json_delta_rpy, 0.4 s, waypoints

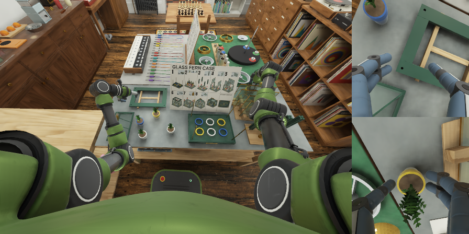R 770 -522 44, 0 0 -100, -98 21 0, 52, tips 0 -35 145, 12 34 147, -12 34 147. L 604 343 83, 41 7 -91, 31 -95 6, 64, tips 0 41 145, 12 -40 147, -12 -40 147. Base. Camera 102 3 706, 51 3 -86, 5 -100 0

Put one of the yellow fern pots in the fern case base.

{"right": {"position": {"x": 0.0, "y": 0.0, "z": -0.1}, "grip": 0.21, "thumb": {"thumb_x": 0.0, "thumb_y": 11.2, "thumb_z": -1.8}, "index": {"index_x": 0.0, "index_y": -8.6, "index_z": -0.8}, "middle": {"middle_x": 0.0, "middle_y": -9.1, "middle_z": -0.7}}, "left": {"position": {"x": 0.1, "y": 0.0, "z": -0.2}, "thumb": {"thumb_x": 0.0, "thumb_y": 0.0, "thumb_z": -0.2}, "index": {"index_x": 0.0, "index_y": -0.3, "index_z": -0.2}, "middle": {"middle_x": 0.0, "middle_y": -0.3, "middle_z": -0.2}}, "base": {"forward": 0.1, "left": 0.0, "turn_left": 0.0}}
